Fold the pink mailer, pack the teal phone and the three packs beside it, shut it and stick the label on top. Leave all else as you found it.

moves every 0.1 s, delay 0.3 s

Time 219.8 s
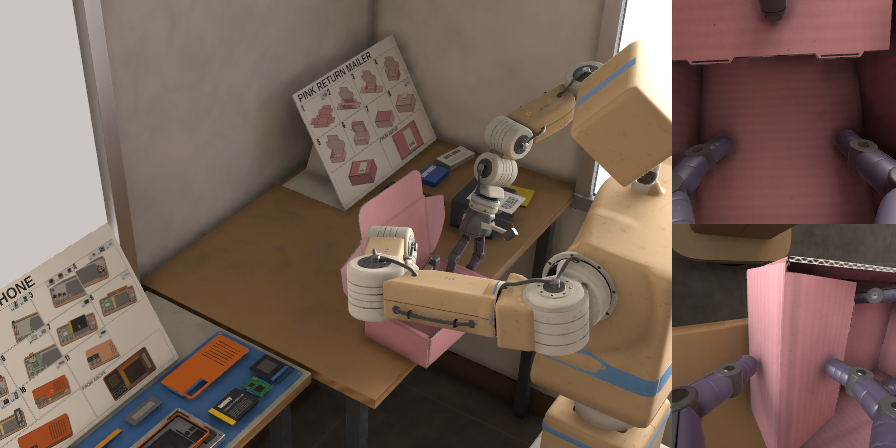C535 R563821663474591468442459430054t500471646i500542646e626735708 L544830640530588537577501436083t500550646i500451647e515748563

R501506500509500493500t500504500 Lt500500501
R502505501508500494500t500504500i500499500 Lt500501500
R504503502507500495500t500504500 Li500493501
R504500503502500498500t500504500
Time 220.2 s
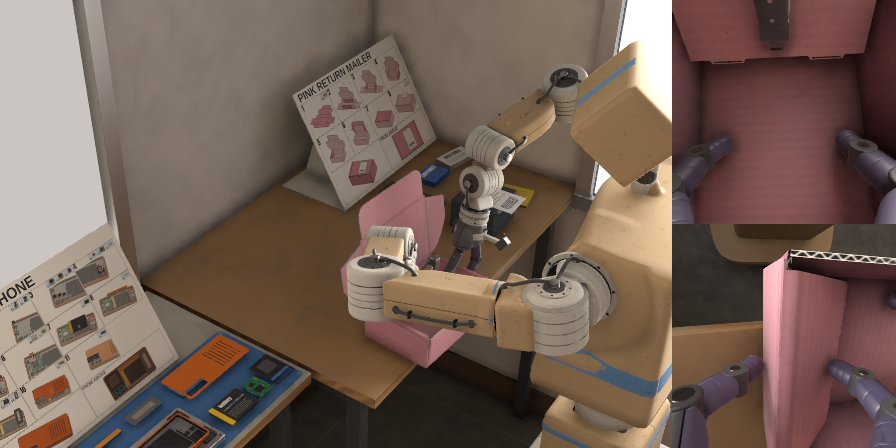C535 R563825663486598483438479425051t500476646i500543646e613733699 L544830640530588537577501436083t500550646i500450646e515748564

R504499503497500502500t500504500i500499500
R503499503496500503500t500504500i500499500
R503498502496500503500t500504500i500499500
R502498501497500503500t500504500i500499500 Li500492500
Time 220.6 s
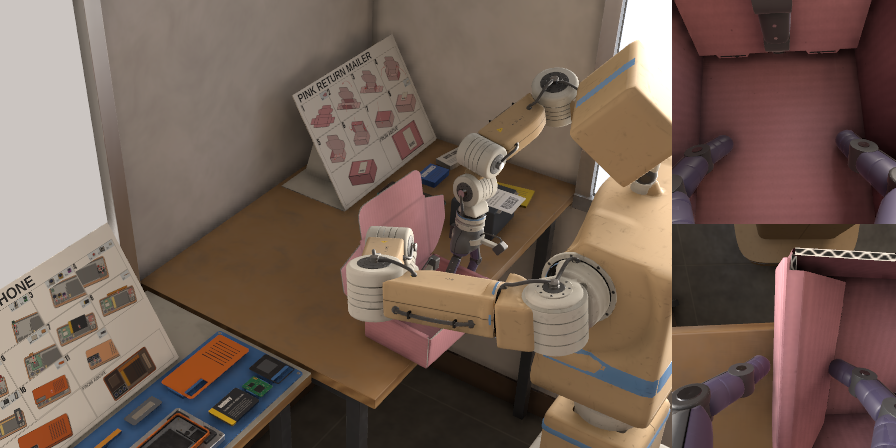C535 R564826665494600493437491423047t500481646i500544646e608732695 L544830640530588537577501436083t500550646i500451647e515748563

R502499501498500502500t500504500i500499500
Rt500504500i500499500
Rt500504500i500499500 Lt500500501
Rt500504500
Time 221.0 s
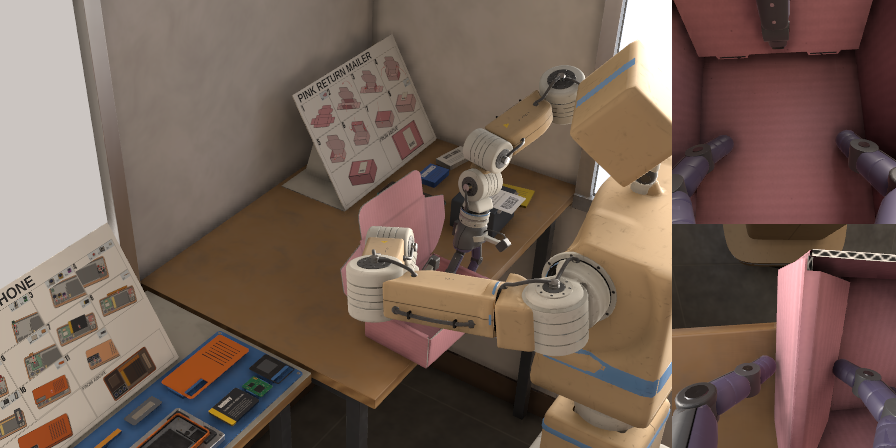C535 R564826665490599488437484424045t500486646i500548646e613733699 L544830640530588537577501436083t500550646i500451647e515748563

Rt500504498i500490500
Rt500514493i500471497 Li500492500
Rt500523486i500454490 Lt500501500
R500498499t500526484i500455488
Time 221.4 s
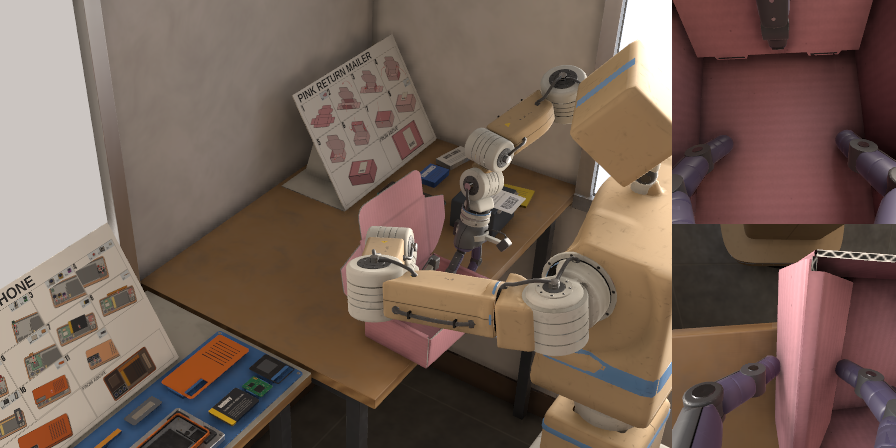C535 R564826665489599487437483424044t500490646i500550646e614733700 L544830640530588537577501436083t500550646i500450647e515748563

R499497498t500528483i500465488
R499497498499500501500t500532482 Li500491500
R499496498497500503500
R499496497496499504500t500529482
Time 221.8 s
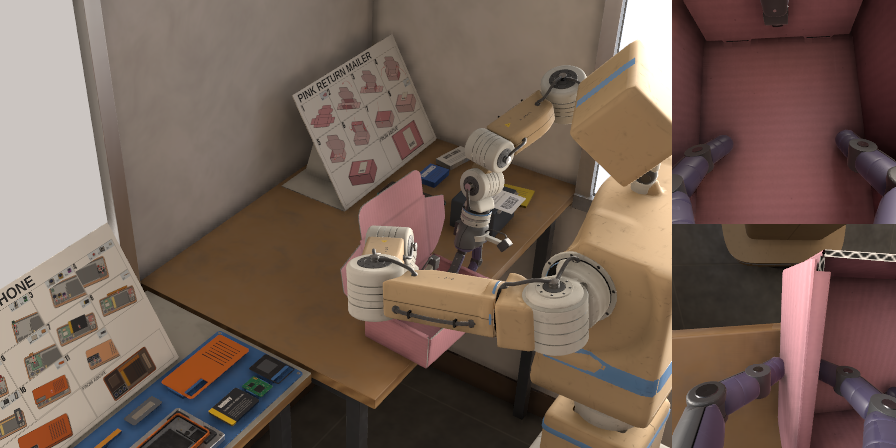C535 R565827666489599487437483424018t500494644i500528645e614733700 L544830640530588537577501436083t500550646i500450647e515748563

R498496496496499504500t500527482i500467487e505499506 Lt500501500
R497496496497500503500t500528481
Ri500472489
hold
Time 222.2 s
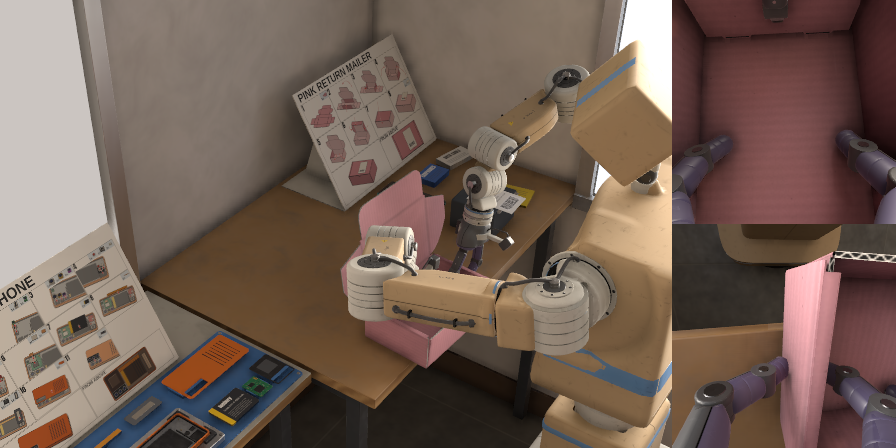C535 R565827667487598484438480425013t500498644i500528645e616734702 L544830640530588537577501436084t500551646i500450647e515748563

Li500493500
Li500494500
hold
hold
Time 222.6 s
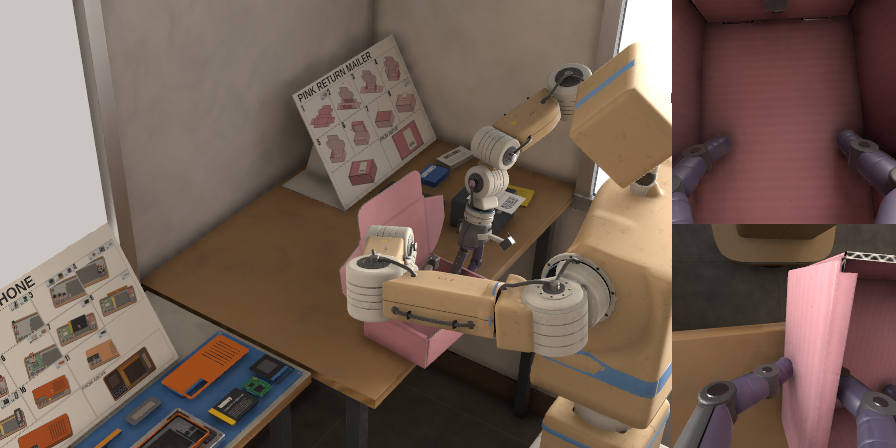C535 R565827667485597482438477425003t500501644i500521644e618734703 L543830640530588537577501436085t500551646i500449646e514749563

R496496494503500498500 Li500496501
R496498494507500495500 Lt500500501
R496499494509499493500 Li500499501
R496501494509499492500t500524484i500478491 Lt500495501i500508501
R496503494508500494500t500523484 Lt500490500i500516500
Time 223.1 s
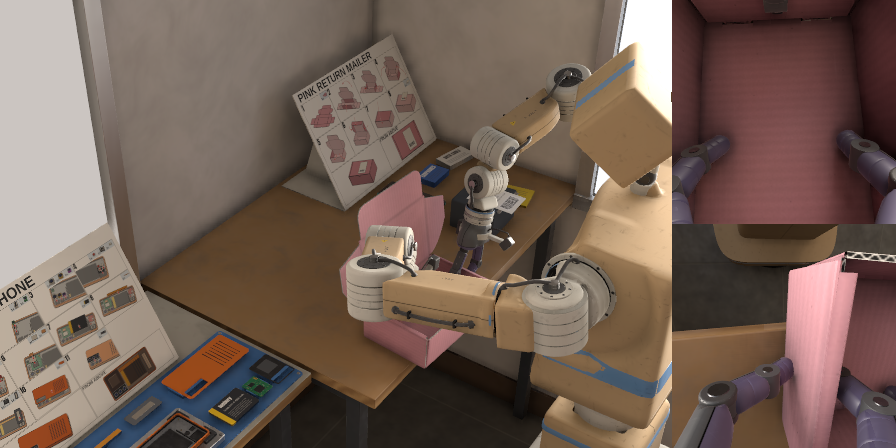C535 R565827667487598485437480425003t500501644i500521644e616733701 L544830640530588537577501436087t500551646i500447646e514749563

R497504494506500496500 Lt500484499i500525499
Ri500474489 Lt500483499i500527498
R498504495501500499500 Lt500488499i500520499
Lt500497500i500507500
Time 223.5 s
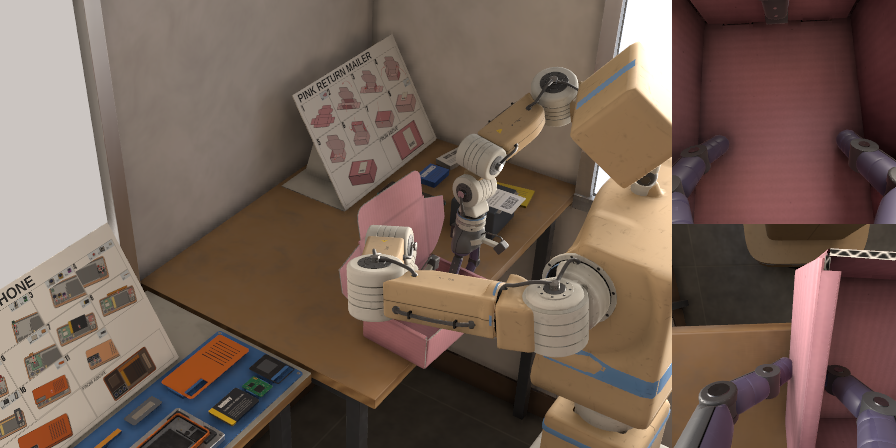C535 R565827666498600498436497423003t500501644i500521643e607731693 L544830640530588537577500436087t500551646i500447646e515749564

Lt500500501i500497501
R498503496 Lt500503501i500492502
R498503497 Lt500504501i500490502
R499502498 L501504497t500506500i500489501
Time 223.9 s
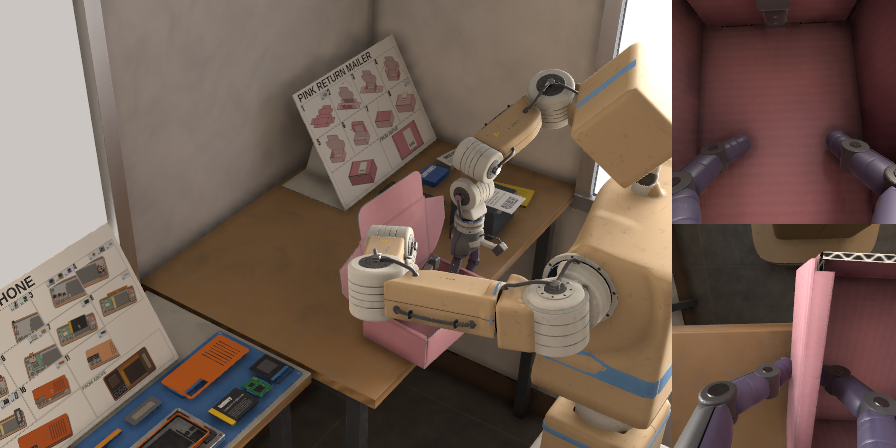C535 R565827666500600500436500423003t500501644i500520643e605731691 L544830640531588537577500436060t500542645i500465645e515749564

R500501499 L501489499502500499500i500488501
R500500500 L503472503505500496500t500506500
L511458512510500492500t500501500
R501500499 L519454520514500489500t500503500i500495500e495496490
L525463528513500489500e501501502
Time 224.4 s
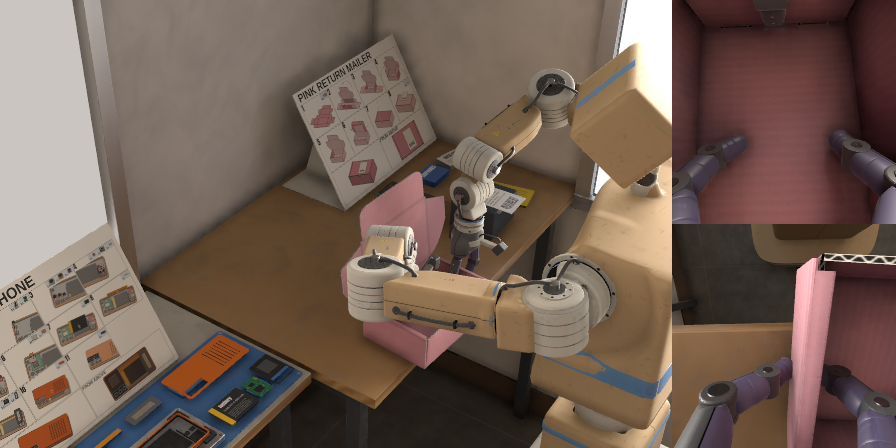C535 R565827666500600500437500423003t500502643i500521643e605731691 L544829640531587538577500436071t500546646i500458646e514749563

L528474533511500491500e507506513
L525486529507500494500
L519494521
L510498510
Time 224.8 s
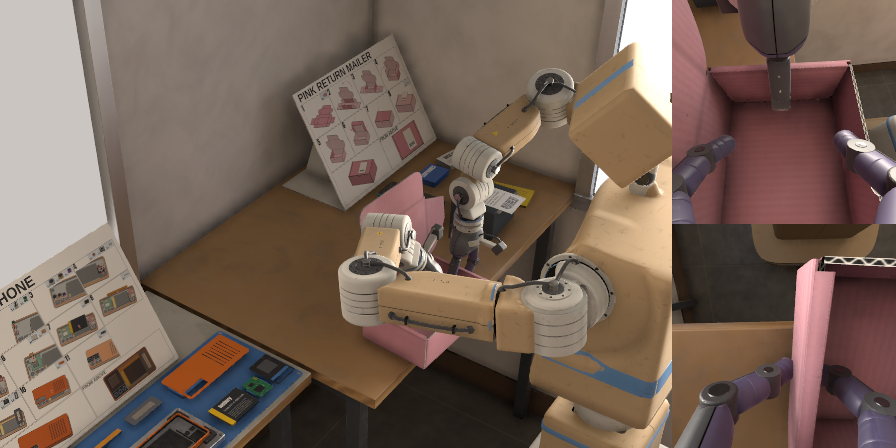C535 R565827667500600500436500423003t500502643i500521643e605731691 L551811649543574552577500436081t500549646i500452647e512747560

L504499502501500500500
Rt500521485i500472488
hold
L501499500501500499500
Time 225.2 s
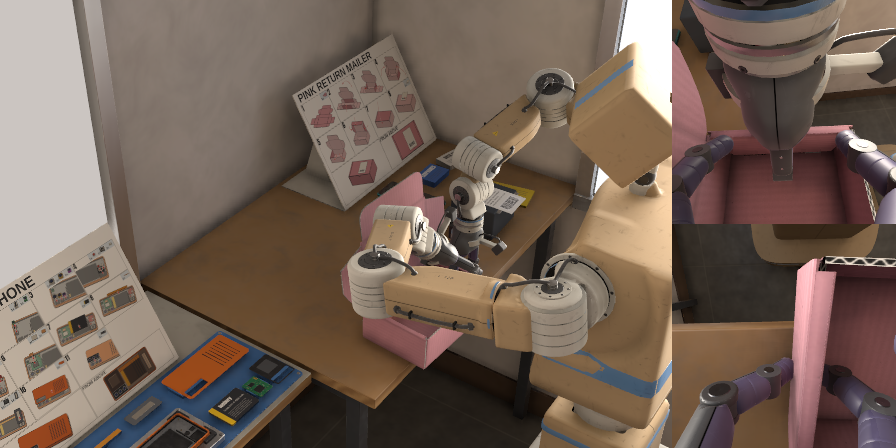C535 R565827667500600500436500423003t500502643i500522643e605731691 L559807659547569556577500436083t500550646i500451646e516749566

L503502503507500494500
L505505506513499489500
L505509506512499490500
L504513505509500494500
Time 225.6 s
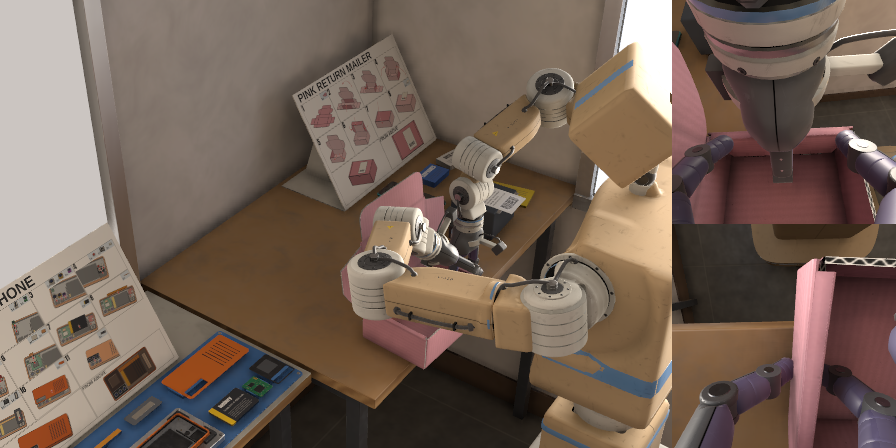C535 R565827667500600500436500423003t500502643i500521643e605731691 L559807659547568557577500436083t500550646i500451646e516749566

L503514502505500497500
L502513500
hold
L501507498
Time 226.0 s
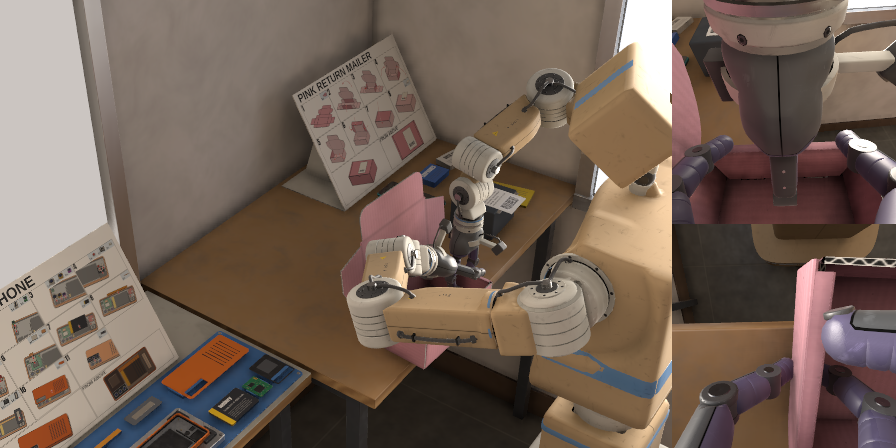C535 R565827667500600500436500423003t500502643i500521643e605731691 L561811662555551566577500436083t500550646i500451646e517761562

hold
Lt500500501
Rt500516490i500479492 Lt500494501i500505501
Rt500506497i500492498 Li500506500
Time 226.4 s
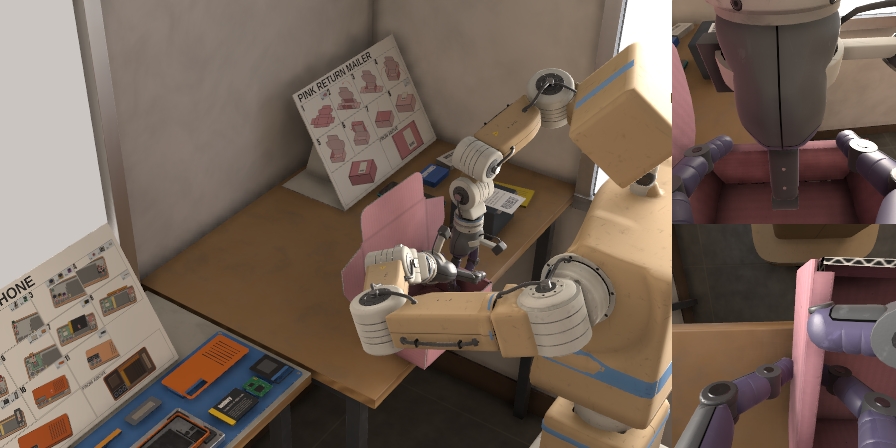C535 R565827667500600500436500423003t500502643i500521643e605731691 L562813663556548567577499436083t500550646i500450646e518763561

Rt500499500i500501500
Rt500497500i500503501 Lt500495500i500505500
Rt500495500i500504501 Li500505500
Rt500472501i500519502
Rt500457501i500537501 Lt500493500i500510500
Rt500464502i500528502 Lt500480499i500528497
Rt500479501i500513501 Lt500469495i500544490
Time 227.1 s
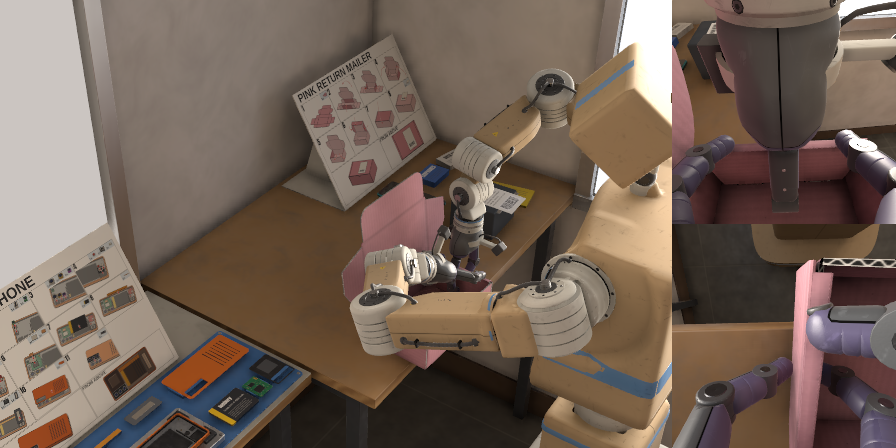C535 R565827666500600500436500423009t500499644i500525644e605731691 L562813663556548567577499436082t500550646i500452646e518763561

Rt500493500i500496500 Lt500467495i500541489
Rt500497500i500491500 Lt500482496i500519495
Ri500491500 Lt500499501i500492504
Lt500509503i500478508
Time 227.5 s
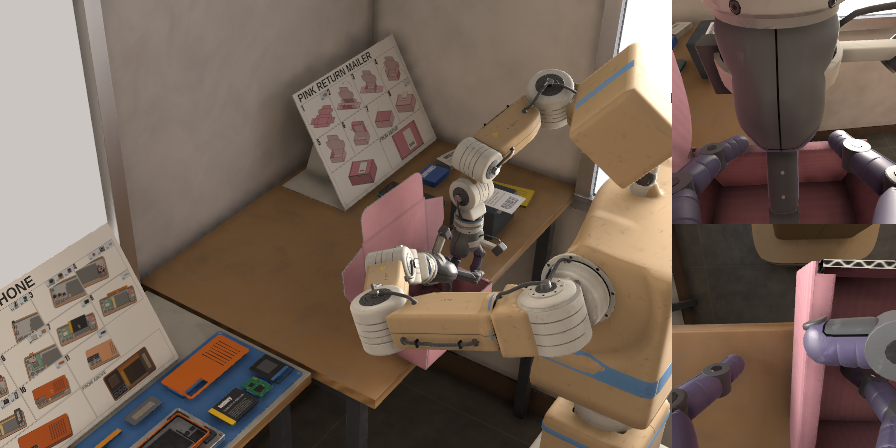C535 R565827666500600500436500423079t500458646i500554646e605731691 L562813663556548567577499436051t500539646i500471645e518764561

Lt500512503i500477507
Ri500499500 Lt500512502i500481504
R500498498499500500500 Lt500511501i500484502
R499497497498500501500 Lt500511501i500487501
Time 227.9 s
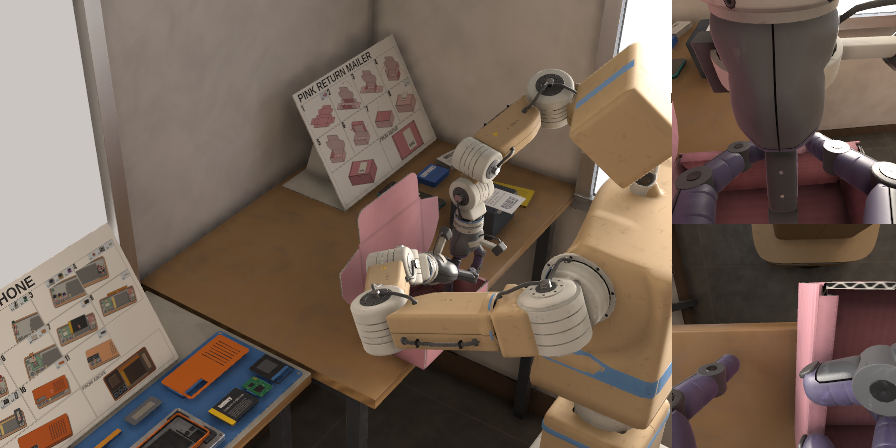C535 R565827667500600500436500423073t500456646i500545646e605731691 L562813663556549567577499436025t500526644i500484642e518764561

R498498497 Lt500511501i500488501
R498498497499500501500 Lt500511501i500490501
R499498497 Li500491501
R500496497499499501500 L500503496498500501500t500510502i500492501
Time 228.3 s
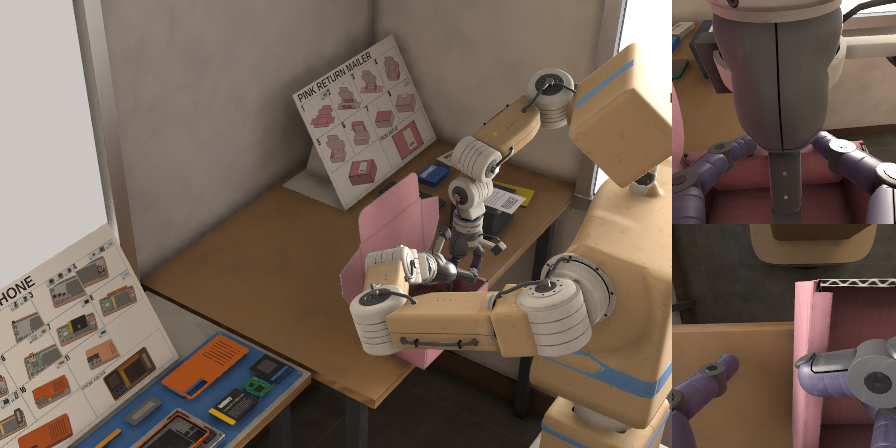C535 R564827666499600499436499423072t500455646i500544646e605731691 L561813663555549568577500437045t500531644i500470645e518764561

R500484498497500503500 L496494491496500503500
R501470500495502505500 L489485483494500506500t500509501e488477493
R502457501493510505500 L479484470489500510500i500496500e483464490
R503452501491520503500 L469493459482500514500t500503500i500496500
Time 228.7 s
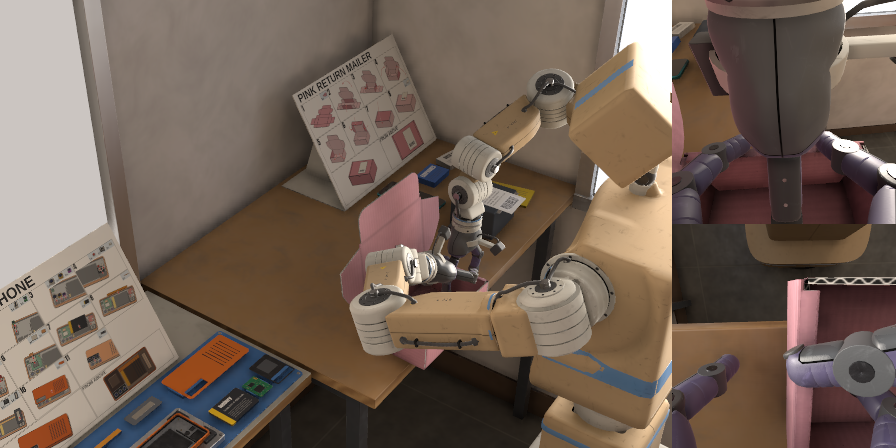C535 R563826665498600497437497422072t500455646i500544646e605731691 L561813663555549567577500437053t500534645i500464646e518763561

R503468500493528500500e514488509 L469514460477500518500i500497500
R501487499496532497500e503497502 L474531467476501519500
R500496499496535496500e498504499 L480539477481501515500
R500499499496535495500e497506499 L489539486489500509500
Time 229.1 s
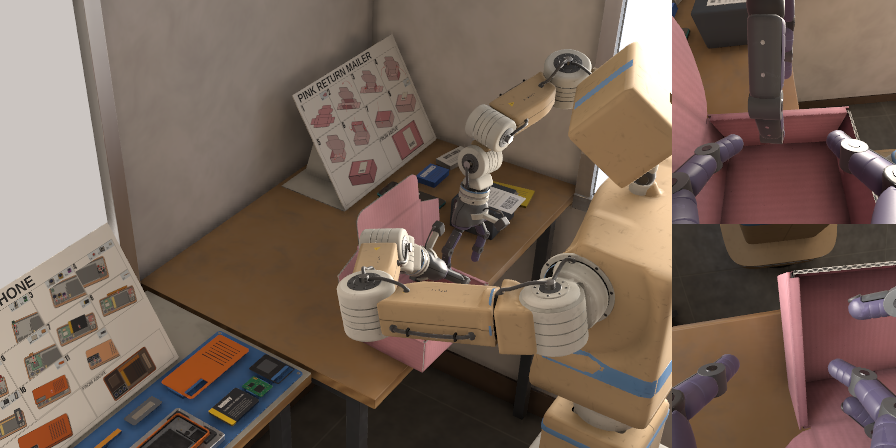C535 R564810665490599488426485435072t500455646i500544646e614723699 L552810651546567558578500437068t500543646i500458647e511750556

R500499498497535495500e496501497 L496532492
R500499497498535495500e495496495 L499521496
R500499497497535495500 L501509498
R500499498497535495500 L501507498
